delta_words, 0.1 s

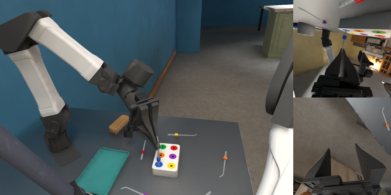R 322 311 294, 1 100 -2, -63 2 78, 75. L 3 355 422, 48 36 -80, 85 2 52, 3. Camera 438, -3 45 89, 100 6 0

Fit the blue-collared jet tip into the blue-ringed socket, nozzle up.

R right 0 L down 2 tipaway 0 close 3
